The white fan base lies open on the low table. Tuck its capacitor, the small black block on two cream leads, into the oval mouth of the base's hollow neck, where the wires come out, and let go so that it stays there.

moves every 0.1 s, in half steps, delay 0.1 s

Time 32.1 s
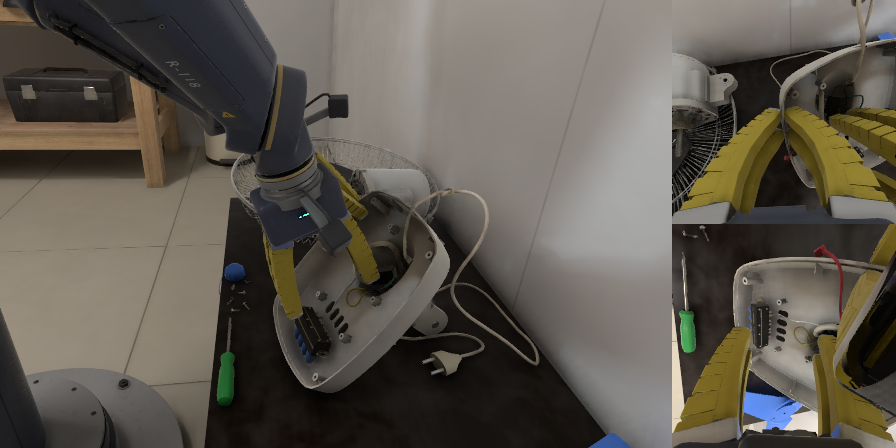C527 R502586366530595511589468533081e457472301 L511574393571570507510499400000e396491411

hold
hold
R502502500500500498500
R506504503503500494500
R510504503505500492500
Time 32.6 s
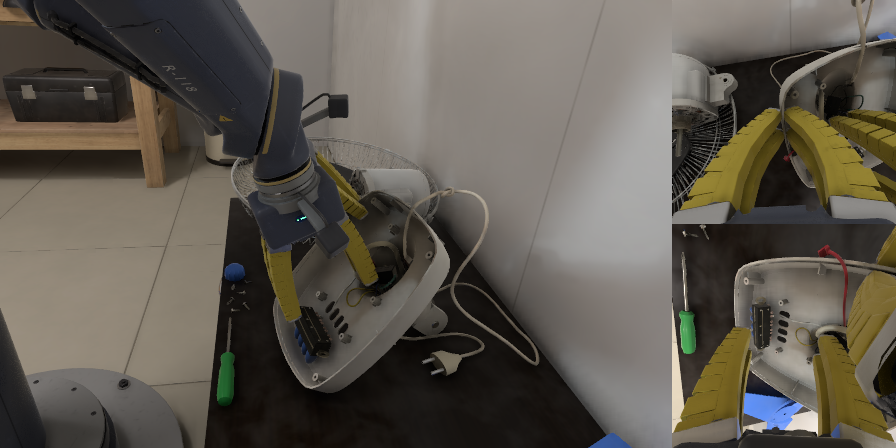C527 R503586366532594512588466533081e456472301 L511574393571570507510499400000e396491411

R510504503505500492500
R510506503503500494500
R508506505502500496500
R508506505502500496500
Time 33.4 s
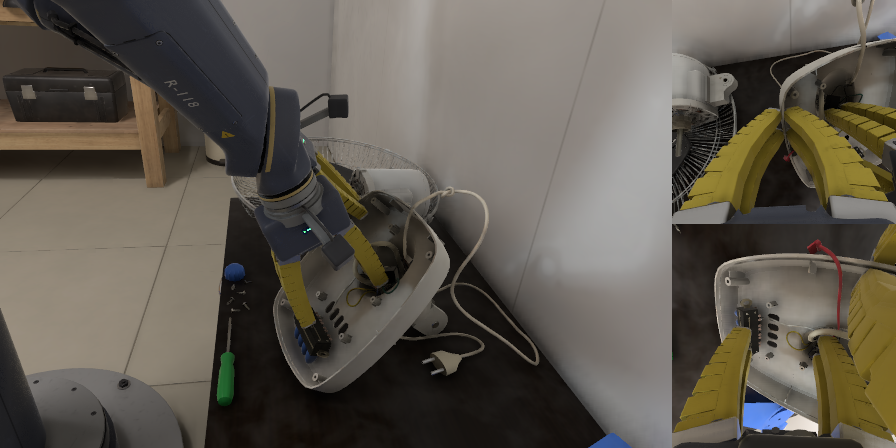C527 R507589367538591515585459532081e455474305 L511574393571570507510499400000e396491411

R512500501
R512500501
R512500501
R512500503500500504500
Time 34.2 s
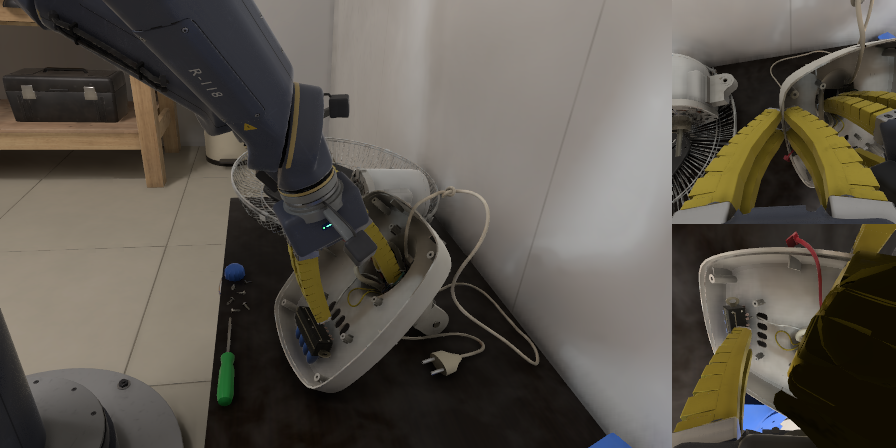C527 R512588369535592515586461532079e458471310 L511574393571570507510499401000e396491411

R496502496498500500500 L500500500500500500500
hold
hold
hold
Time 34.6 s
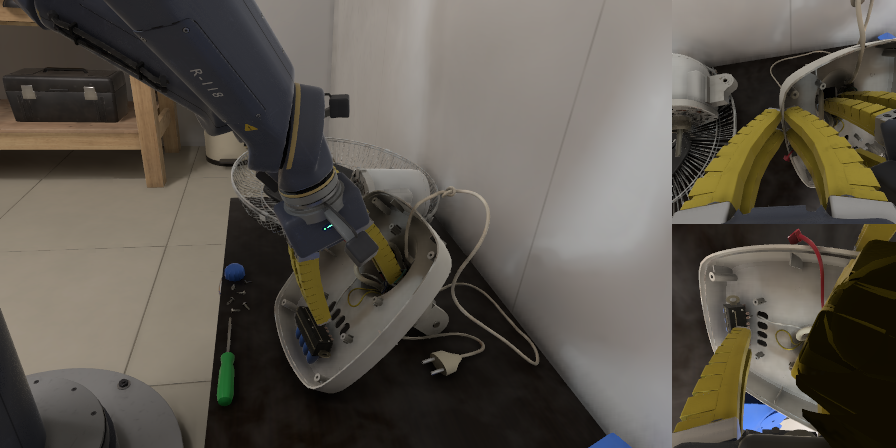C527 R511588369536592515586461533081e457471309 L511574393571570507510499401000e396491411

L500500500
hold
hold
R500502498500502502500
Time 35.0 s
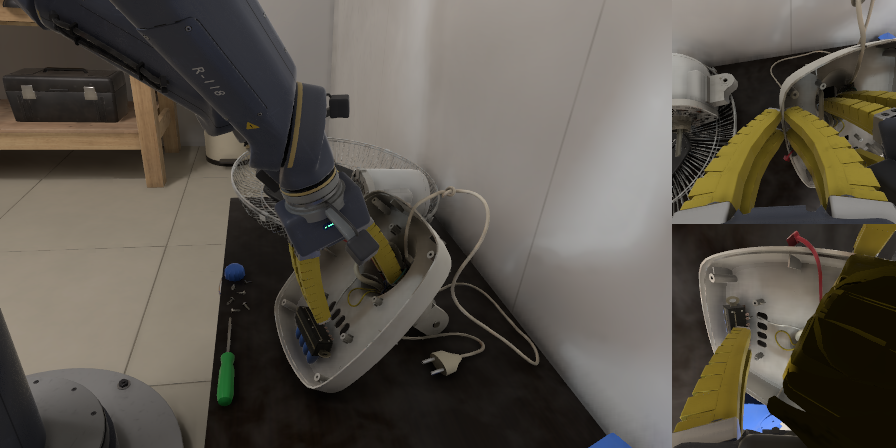C527 R511588368536592514586462533081e457471309 L511574393571570507510499401000e396491411

R504502502497500506500
R507502507495500508500
R508506505
R506510503
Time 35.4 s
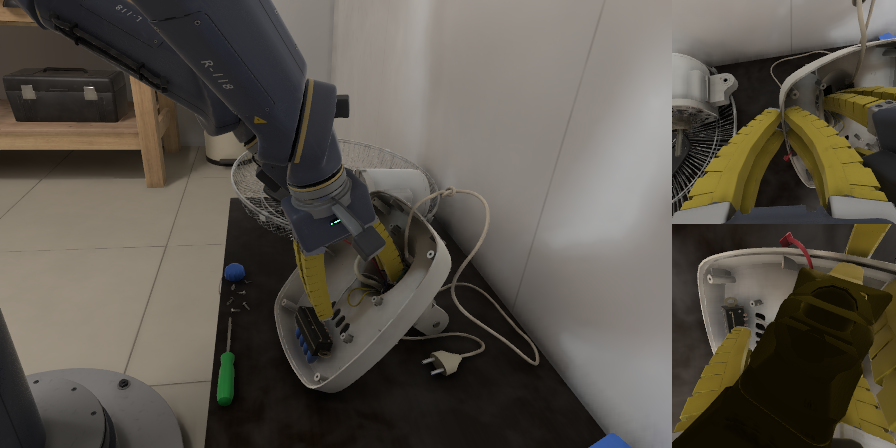C527 R512588369533593513587464533080e458470313 L511574393571570507510499401000e396491411

R506514503
R498500500500500500500 L500500500500500500500
R492500497498500504500
hold
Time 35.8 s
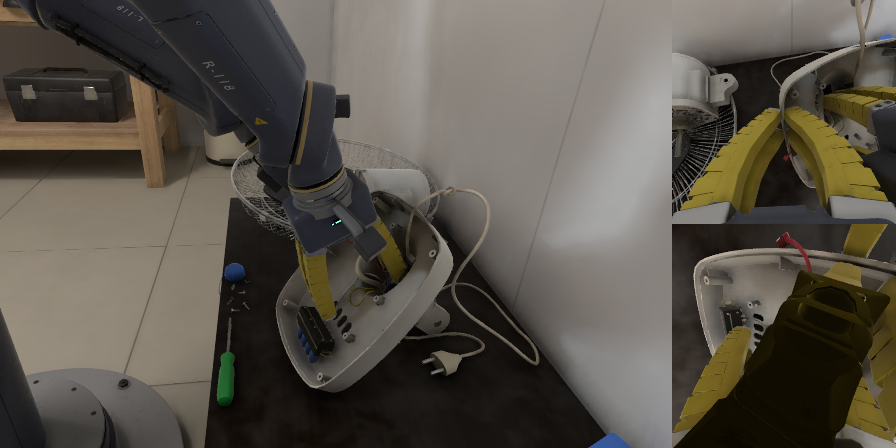C527 R513588369534593513587463532081e458471313 L511574393571570507511499401000e396491411

R500502502
hold
hold
R490496497500498504500
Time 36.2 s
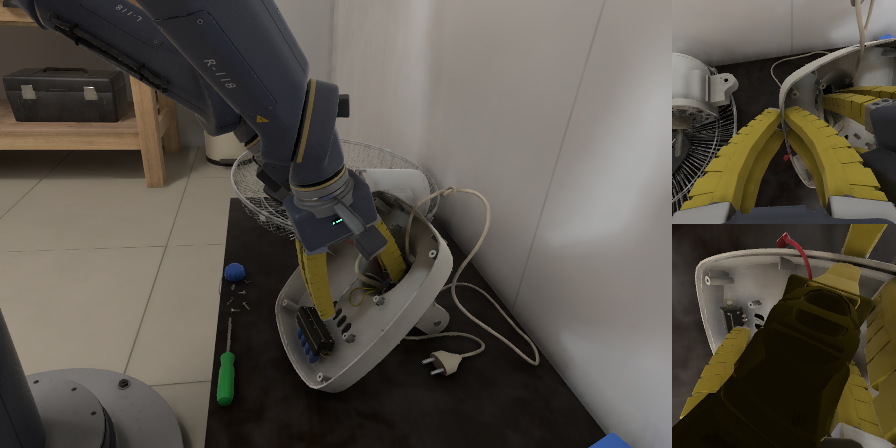C527 R513588370533593513588464533081e458470313 L511574393571570507511499401000e396491411

R483486492
R481478490
R479480492
R473488491
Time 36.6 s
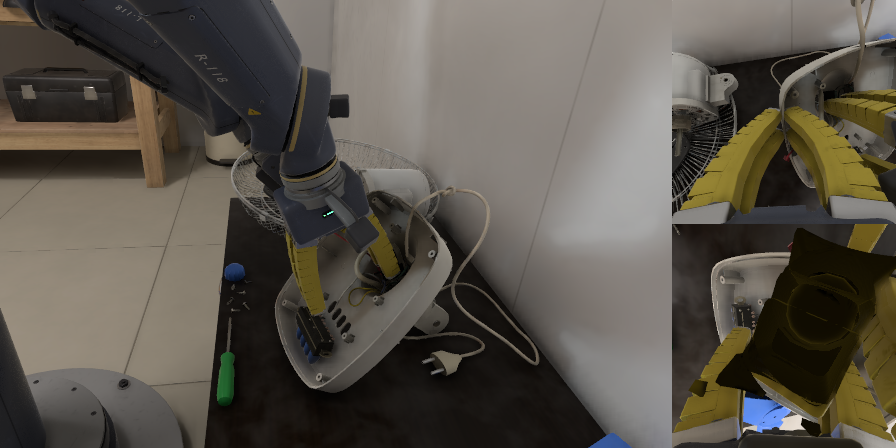C527 R508584368532594513588465533081e459470304 L511574393571570507511499401000e396491411

R469498489
R475506489
R481512494
R488508497
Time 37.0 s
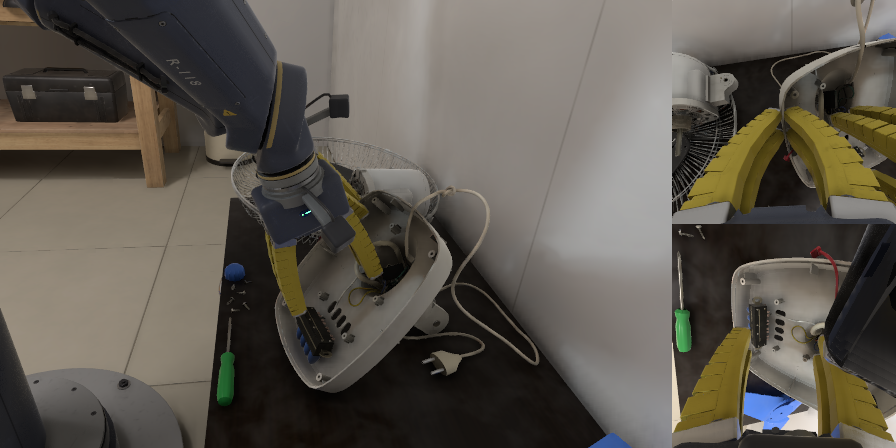C527 R503585366532594513588466533081e457472300 L511574393571570507511499401000e396491411

hold
hold
R502502500
R504504500
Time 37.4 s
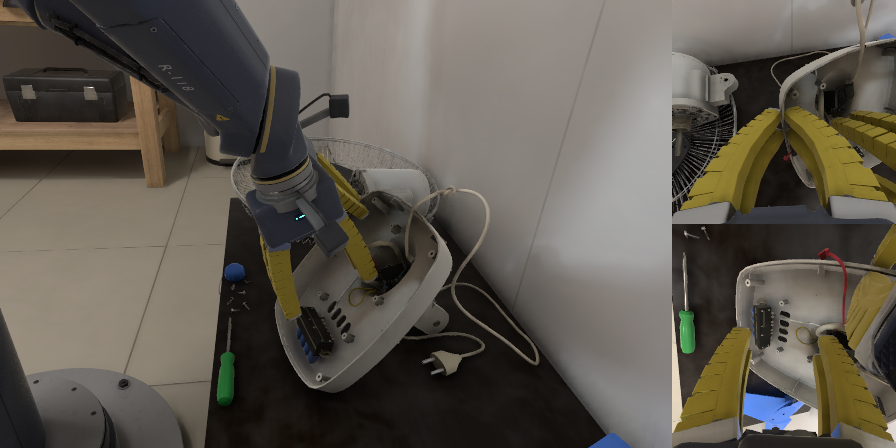C527 R502585366532594513588466533081e457472300 L511574393571570507511499401000e396491411

R506506501
R508506501498500500500
R510506501
R510508501
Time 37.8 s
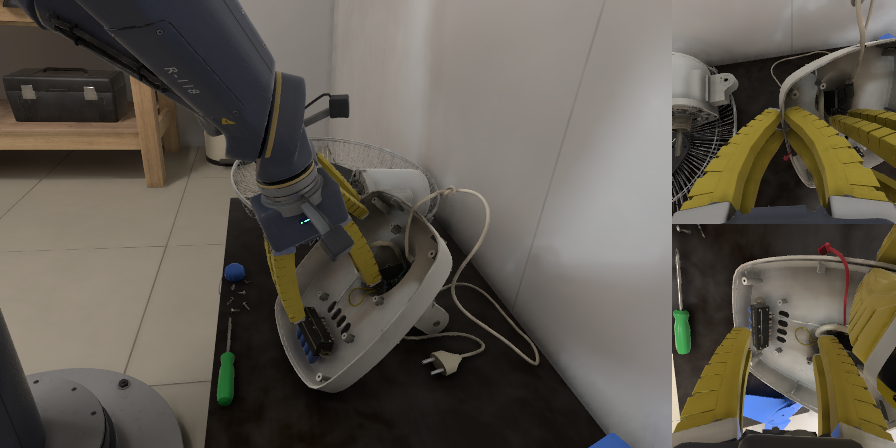C527 R504587366532594512588466534081e457472302 L511574393571570507511499401000e396491411

R508508499
R508508501
R508508503
R508506503
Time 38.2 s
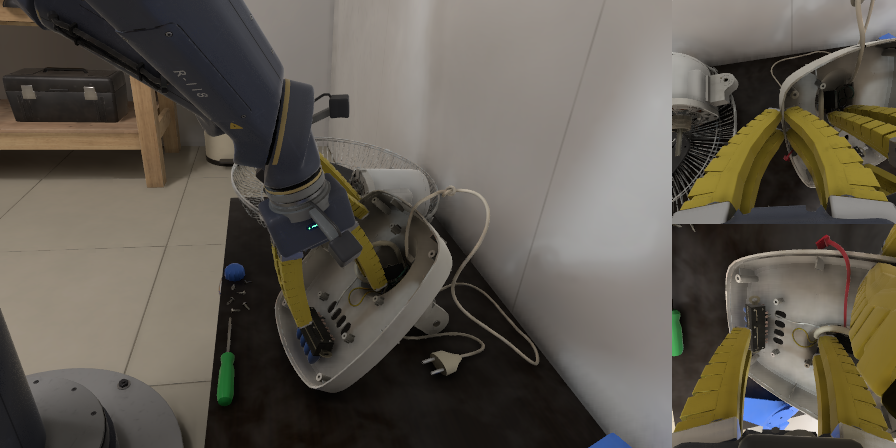C527 R506589366532594512588466534081e457472306 L511574393571570507511499401000e396491411

R508502503
R508496503
R508492503
R508494503
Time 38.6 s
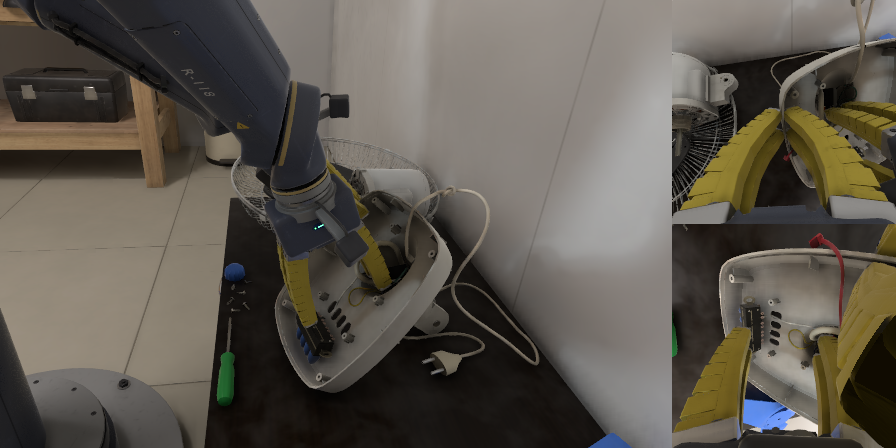C527 R508588367532594512588466534081e458471307 L511574393571570507511499401000e396491411

R508494505
R510494505
R511496505
R511498505
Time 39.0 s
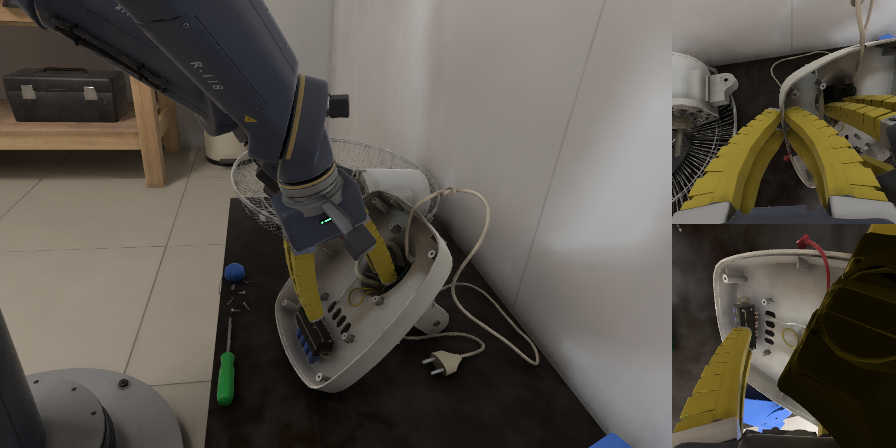C527 R510587368532594512588466534080e458471308 L511574393571570507511499401000e396491411

R508500505
hold
hold
hold
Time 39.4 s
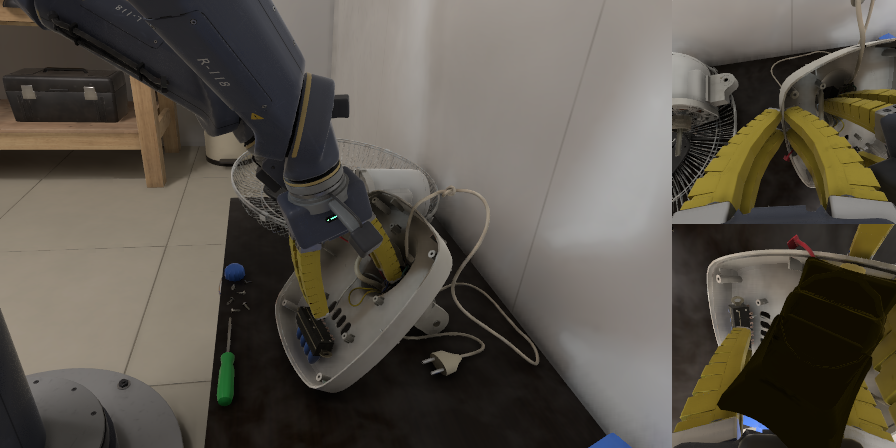C527 R510587368532594512588466534081e459470309 L511574393571570507511499401000e396491411

R502502500
R508504503
R510506503
R510508501
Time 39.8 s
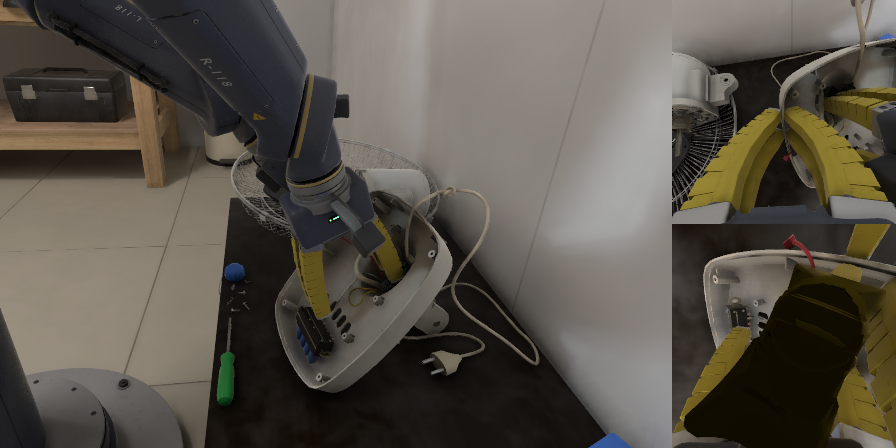C527 R512587369532594513588465534081e459470311 L511574393571570507511499401000e396491411

R510510501
R510512499
R508512499
R506512501
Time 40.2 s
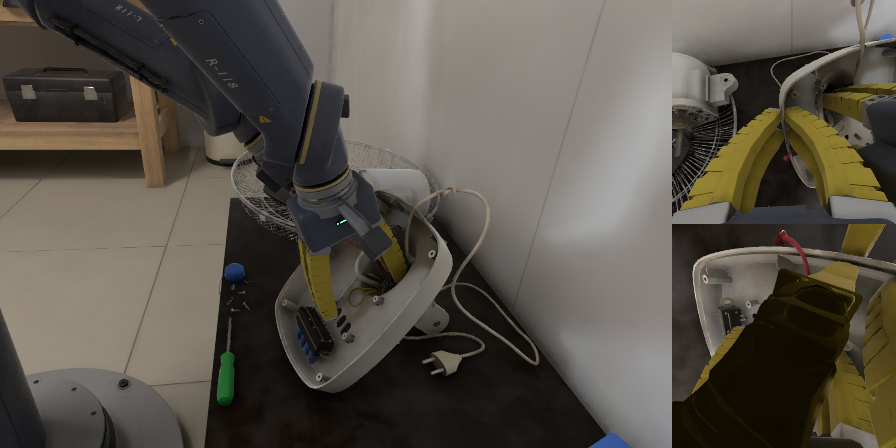C527 R514588370533594513587465534081e458470316 L511574393571570507511499401000e396491411

R506512501
R498500498500500500500 L500500500500500500500
R494500495498500504500
hold
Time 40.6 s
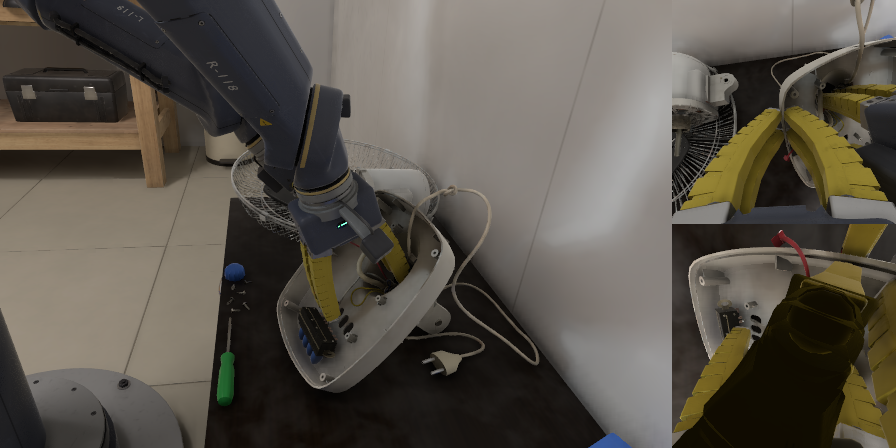C527 R514589370534593514587464534081e458470316 L511574393571570507511499401000e397491410

hold
hold
hold
R490496495
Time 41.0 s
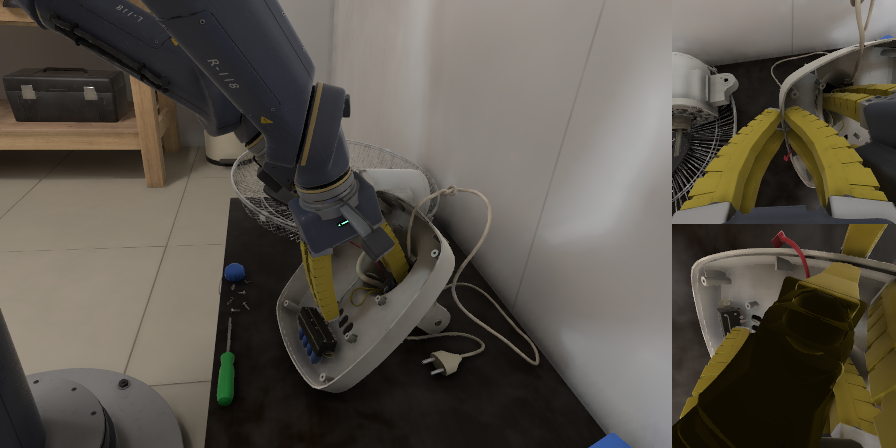C527 R514589370533594513587465534081e458470316 L511574393571570507512498401000e397491410

R483486490
R479480490
R479480492
R473488491
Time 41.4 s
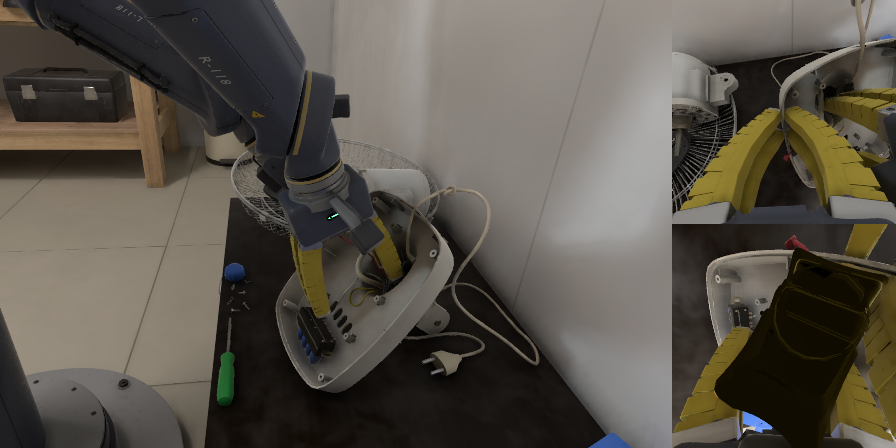C527 R510585368532594512588465534081e459470306 L511574393571570507511499401000e396491410

R469498489
R475506489
R481510492
R488508497
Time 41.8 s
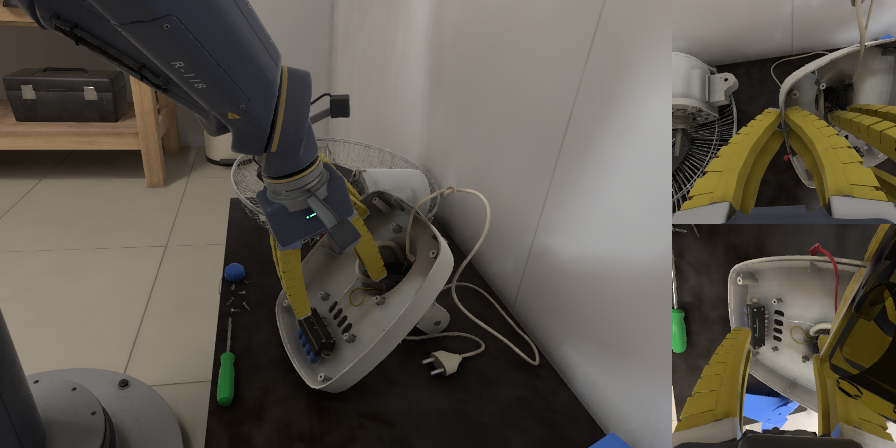C527 R504586366532594512588466534081e457472301 L511574393571570507511499401000e396491410

hold
hold
R490480495
R477458485
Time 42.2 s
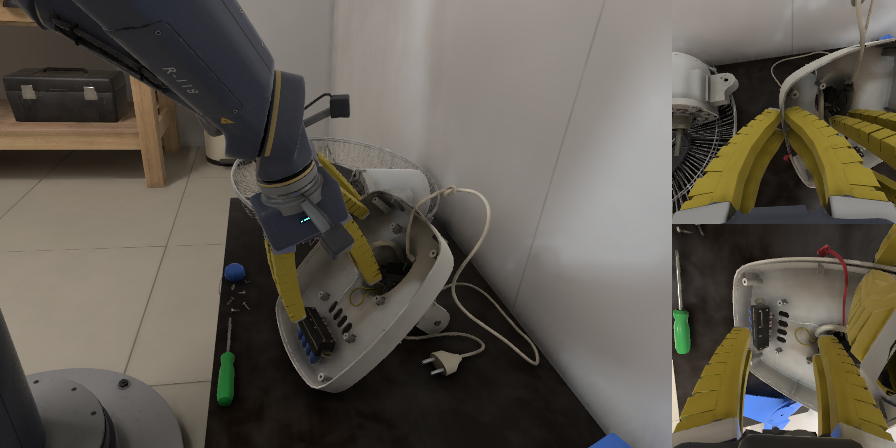C527 R503584366532594512588466534081e457472299 L511574393571570507511499401000e396491410

R470436477 L504500504500504500500
R467422472e512480413 L509500509500508500500
R471412467 L519500514500514500500
R476410463 L528500521500518500500
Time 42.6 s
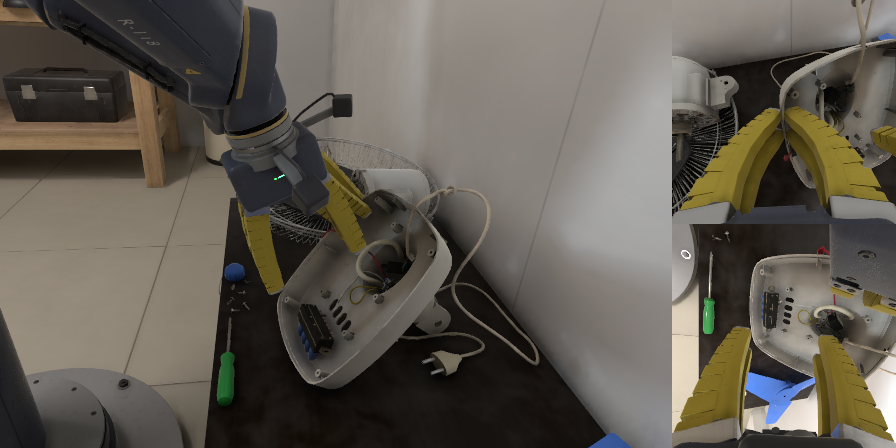C527 R496568360533594513587465534081e458468280 L513574395572570503506499400000e399491416

R481424468 L535498528500522500500
R489446475 L539498530498526500500
R496472485 L541498531498528500500
L539498532498526500500
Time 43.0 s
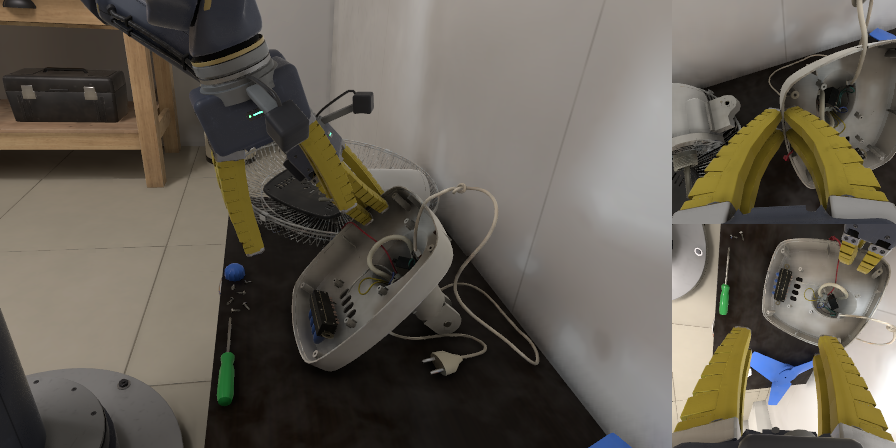C527 R493555354532594513588465534081e459465269 L521574401571570490487499401000e410488433

L535498530498524500500
L531498526500520500500
R500498500 L524498517500514500500
L515498510498510502528
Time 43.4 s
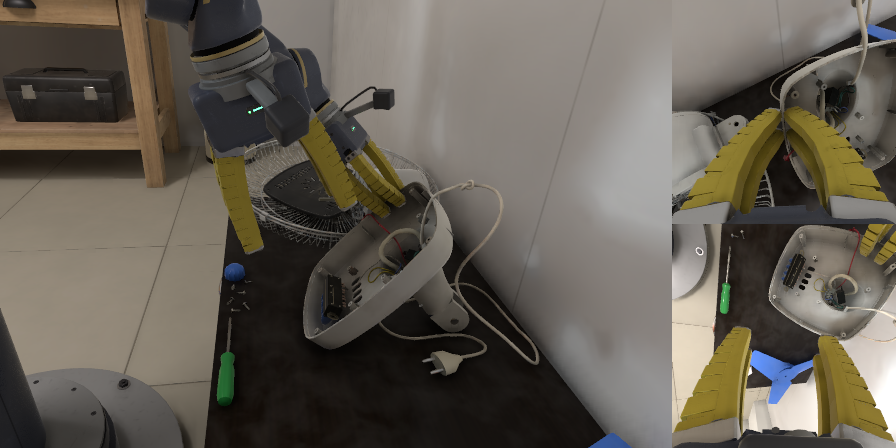C527 R493555354532594512588466534081e459465269 L528574406569569480473500404000e422482444

L507498507
hold
L500500498500500500500
hold
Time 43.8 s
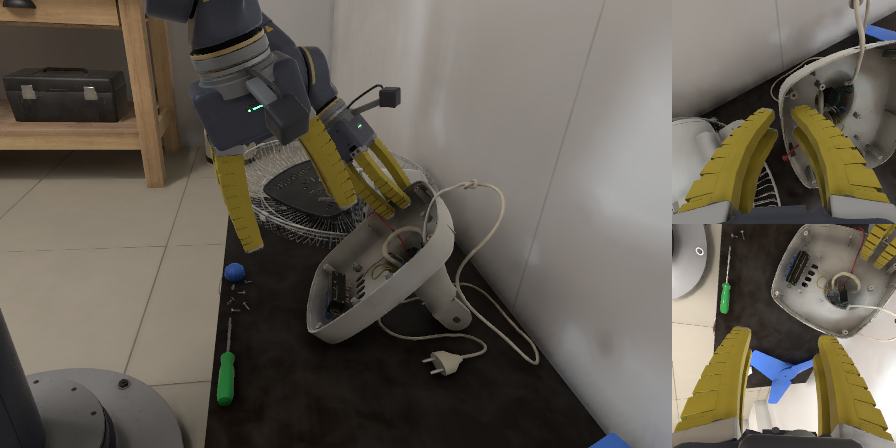C527 R493555354532594512588466534081e459464269 L529574407568570478471499404034e425481446

hold
L498498502
L490490503
L479478506
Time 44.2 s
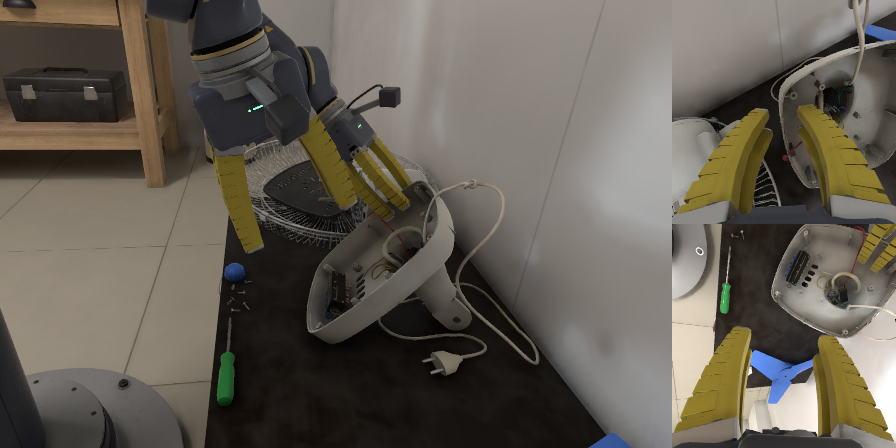C527 R493555354532594512588466534081e459464269 L528573407568570478471499404035e423481448

L468458513
L462438516
L459422524
L464416530
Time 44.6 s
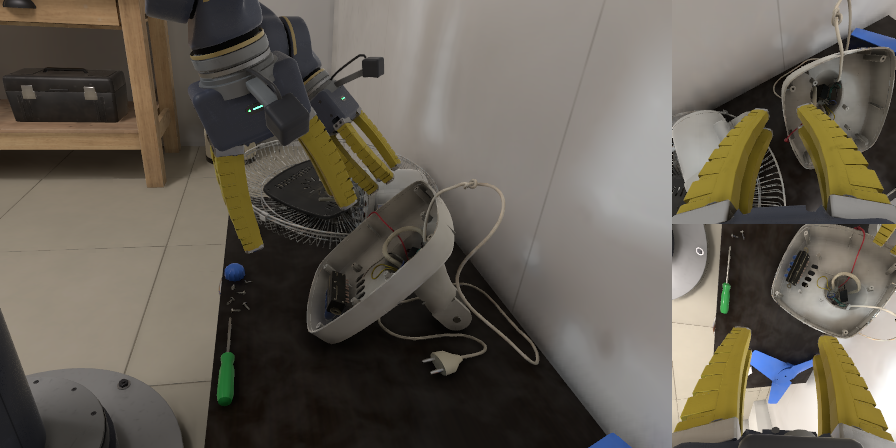C527 R493555354532594513588466534081e459464269 L520560411568570479471499404035e412481461

L473428527e468478567
L484448520
L493472509
L498492504
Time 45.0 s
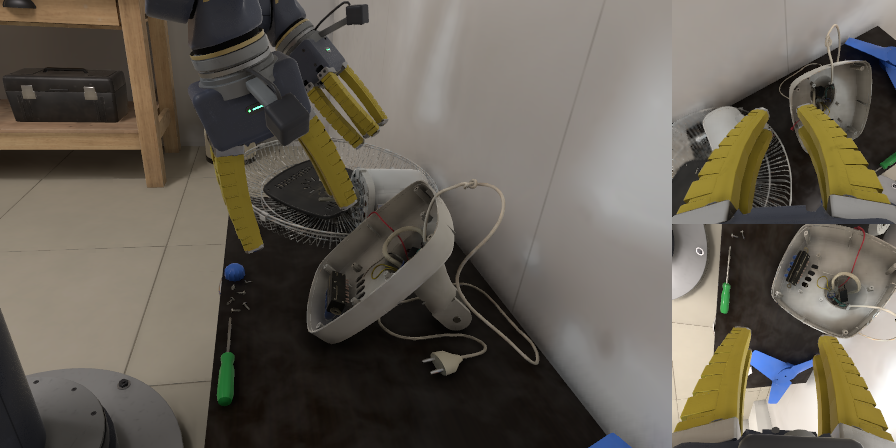C527 R493555354532594512588466534081e459464269 L516548415568570479471499404035e407477471

L500500500
hold
hold
hold
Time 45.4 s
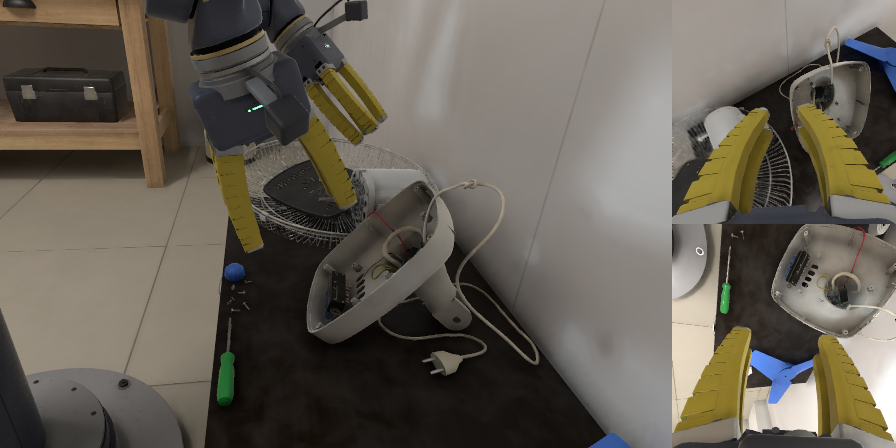C527 R493555354532594512588466534081e459464269 L516548415568570478471499404035e407477471

hold
hold
hold
hold
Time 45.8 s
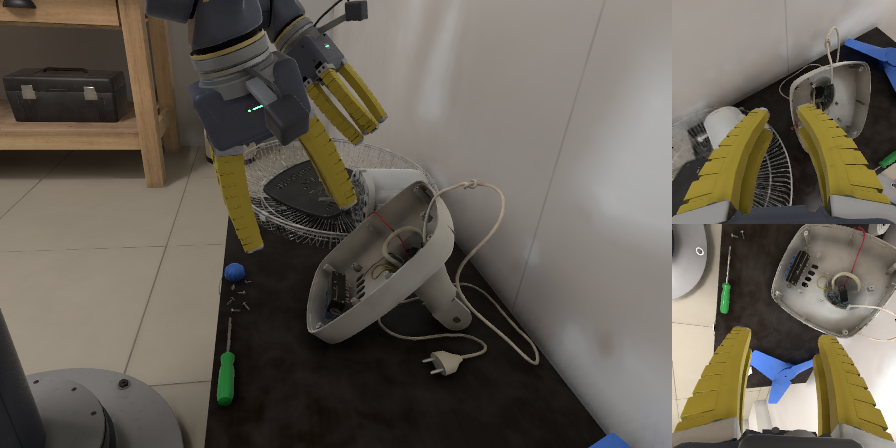C527 R493555354532594512588466534081e459464269 L516548415568570478471499404035e407477471

done
